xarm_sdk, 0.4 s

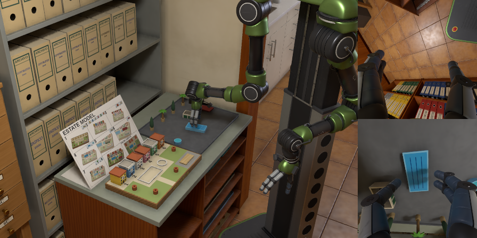R 162 -522 841, 0 0 -100, 75 66 0, 68, tips 0 -43 145, 12 42 147, -12 42 147. L 235 215 923, 43 0 -90, -90 1 -43, 126, tips 0 75 145, 12 -74 147, -12 -74 147. Base. Camera 1261 1211 2095, -42 -74 -52, -87 49 0
right.set_servo_cartesian([161.7, -521.9, 840.6, 179.8, -0.1, 131.2])
right.set_gripper_position(456)
right.move_thumb(0.0, -42.8, 145.5)
right.move_index(11.5, 42.1, 146.6)
right.move_middle(-11.5, 41.9, 146.8)
left.set_servo_cartesian([235.2, 215.3, 923.0, -154.3, 0.3, -90.2])
left.set_gripper_position(850)
left.move_thumb(0.0, 75.2, 145.4)
left.move_index(11.5, -74.1, 146.5)
left.move_middle(-11.5, -74.1, 146.5)
base.move(0.0, 0.0, 0.0)

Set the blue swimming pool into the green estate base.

right.set_servo_cartesian([161.5, -522.3, 834.8, 179.9, 0.1, 131.2])
right.set_gripper_position(459)
right.move_thumb(0.0, -42.4, 145.4)
right.move_index(11.5, 42.4, 146.6)
right.move_middle(-11.5, 42.4, 146.8)
left.set_servo_cartesian([235.1, 215.5, 922.9, -154.3, 0.2, -90.2])
base.move(0.1, 0.0, 0.0)
